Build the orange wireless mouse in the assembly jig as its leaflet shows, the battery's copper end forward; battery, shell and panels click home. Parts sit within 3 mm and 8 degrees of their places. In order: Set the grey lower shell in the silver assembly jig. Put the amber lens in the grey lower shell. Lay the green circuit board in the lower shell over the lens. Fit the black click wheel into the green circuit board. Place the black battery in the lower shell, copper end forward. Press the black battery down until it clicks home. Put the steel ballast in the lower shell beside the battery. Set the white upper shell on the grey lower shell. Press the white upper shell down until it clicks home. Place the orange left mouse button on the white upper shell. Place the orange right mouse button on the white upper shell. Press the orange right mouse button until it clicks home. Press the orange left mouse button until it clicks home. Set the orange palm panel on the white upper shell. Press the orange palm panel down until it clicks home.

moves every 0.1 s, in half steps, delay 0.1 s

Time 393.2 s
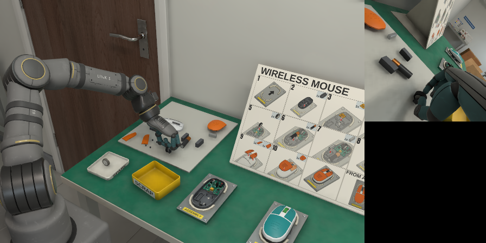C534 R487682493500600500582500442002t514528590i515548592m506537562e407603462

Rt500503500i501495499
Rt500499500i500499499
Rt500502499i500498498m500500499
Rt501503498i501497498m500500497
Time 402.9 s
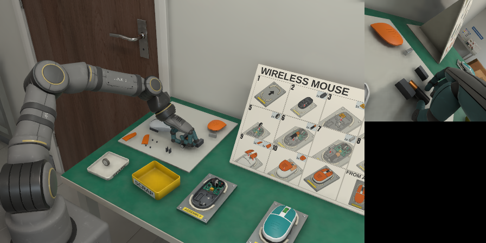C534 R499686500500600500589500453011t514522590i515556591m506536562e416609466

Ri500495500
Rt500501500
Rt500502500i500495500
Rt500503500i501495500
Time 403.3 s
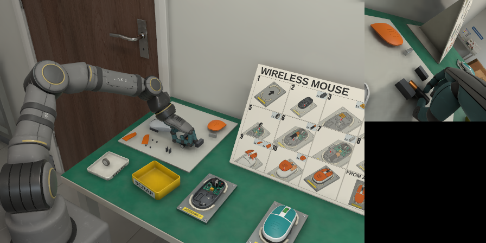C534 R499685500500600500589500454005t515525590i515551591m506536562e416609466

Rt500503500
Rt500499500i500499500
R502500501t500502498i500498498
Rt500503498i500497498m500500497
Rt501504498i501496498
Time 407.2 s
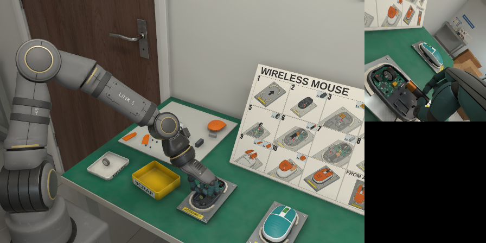C534 R511678436501600501583500444004t515526590i516548592m506537554e423587447

R501524498
R503522499503504499500
R501518498
R503514499
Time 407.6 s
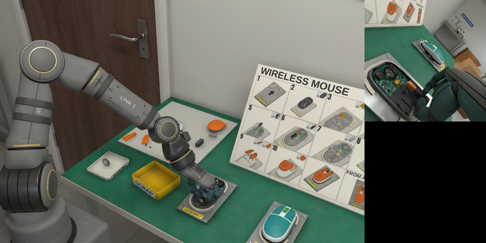C534 R511681436501600502582500442004t515526590i516548592m506537554e424588449

R500510500
hold
hold
hold
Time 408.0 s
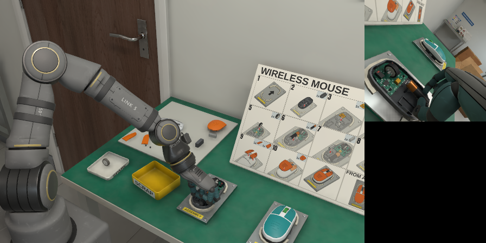C534 R511682436501600502582500442004t515526590i516548592m506537554e425589449

hold
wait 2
R502502501
hold
hold
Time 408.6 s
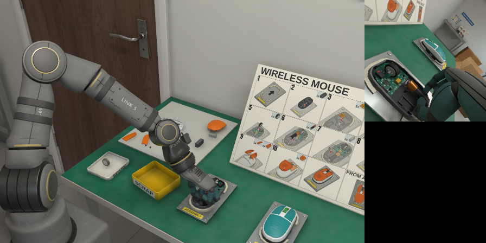C534 R511682436501600502582500442004t515526590i516548592m506537554e425589449

hold
Rt500502500i500498499
Rt501500500i500499500
Rt500499500i500501500
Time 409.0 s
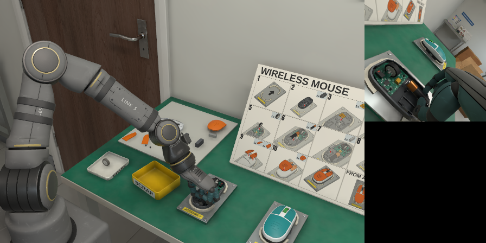C534 R511682436501600502582500442004t515526590i515548592m506537554e425589449

Rt500498500i500502500
Rt500497500i500503500
R500500500t500497500i500503500
Rt500499500i500504500m500500502
Rt499502500i499503500m500499505
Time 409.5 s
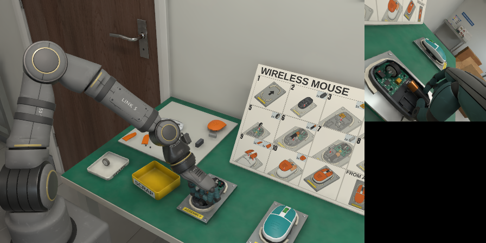C534 R511683436501600502582500442008t515523590i516551592m506537554e425589449

R500492500m500500505
R500478500m499500505
R500462500t500501500m499500504
R500450500
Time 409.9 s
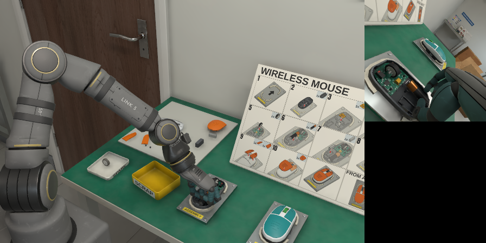C534 R511682436501600502582500442008t514525590i515554592m506537559e424589449

R501446498
R503450499
R501462498
R500476500
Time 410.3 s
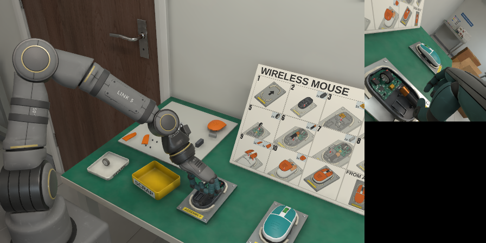C534 R511673436501600502582500442007t515525590i515554592m505537562e421585444

R500488500
hold
hold
hold
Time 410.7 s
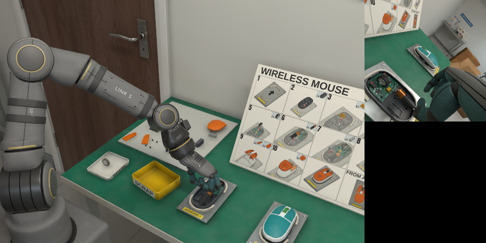C534 R511671436501600502582500442007t515525590i515554592m505537562e420585444

hold
Rt510505502i500504502m500500504
Rt529519500i497530507m499509527
Rt539534490i500552500m498545544
Rt532545478i505554491m499582527
Rt510548470i508537486m500585498
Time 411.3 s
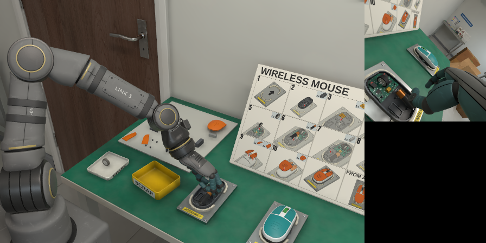C534 R511671436501600502582500442015t547545589i513591598m503555599e420585444

Rt495535475i507519487
Rt488519487i505506495m501513492
Rt491503500i500493506m500495504
Rt496489508i494467521m499463517
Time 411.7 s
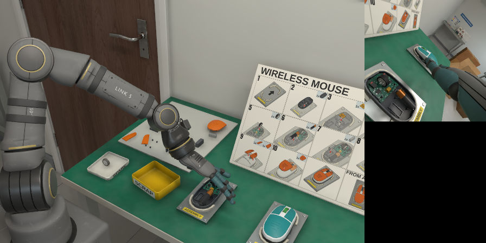C534 R511671436501600502582500442023t551585562i521617584m504626589e420585444

Rt492476512i493441523m500428501
Rt483466509i495435513m501422471
Rt474461500i499449501m502447459
Ri501475497m501481469
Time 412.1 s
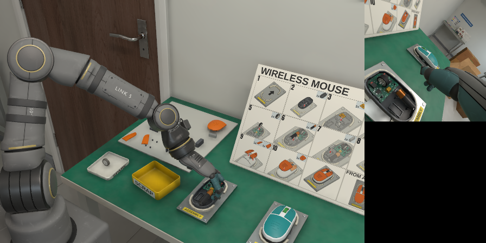C534 R511671436501600502582500442000t540567574i514568608m504556597e420585444

Rt486482495i500494498
Rt493492498i500501500m500499495
R502500501500498500500t495499496
R502500501500488500500t498500498
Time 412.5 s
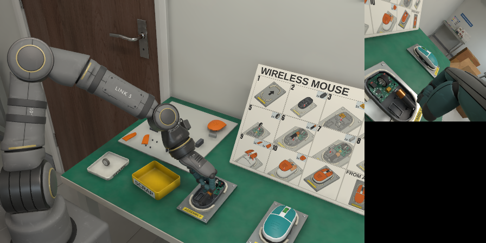C534 R511671436501600502582500442000t520537570i514541605m505537565e420585444

R503502502500476500500t499500498
R503502502500464500500
R504504505498458499500i500501500
R504504505498452499500
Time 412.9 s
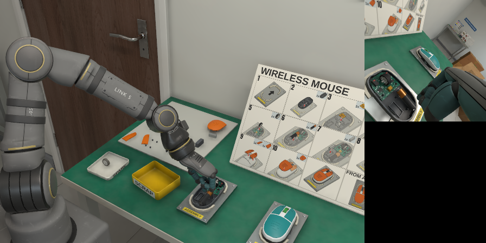C534 R511672436501600502588500452000t518536569i515539604m505536563e421582440

R504506505497452501500
R504504505499450502500i499501501
R504506505499450502500
R504504505500450500500
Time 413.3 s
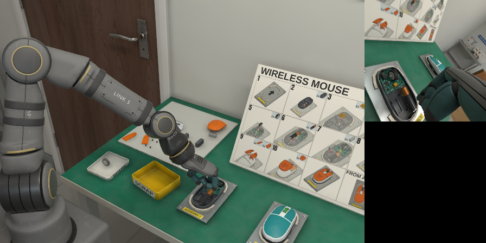C534 R512672437500600501597500475000t518536568i515538604m505536563e423579432

R502506504500450500500i500502501
R502504504500450500500
R504504505500450500500
R504502505498452499500
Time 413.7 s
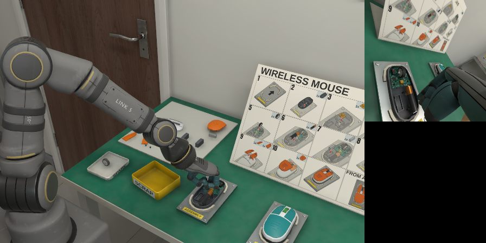C534 R512673437499600501600501497000t518537568i515541605m505536563e426577425

R504502505498456499500
R505508503499466497500
R503516502501476498500
R502522501
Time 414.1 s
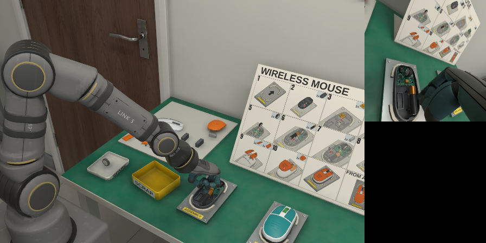C534 R513675438500600500598500522000t518537568i515541605m505536563e431576415

R500522500500494500500
R499520502
R499518502
R499520502
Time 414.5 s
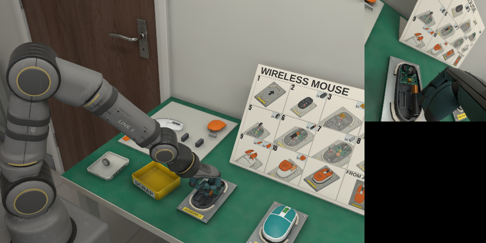C534 R513677438501600500597499526000t518537568i515540605m505536563e433576414

R499520502
hold
hold
R497514501i499501500
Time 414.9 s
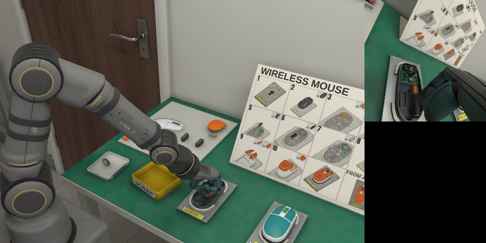C534 R513678438501600501597499526000t518537568i515539604m505536563e434577414

hold
hold
Ri499500500
R496510499
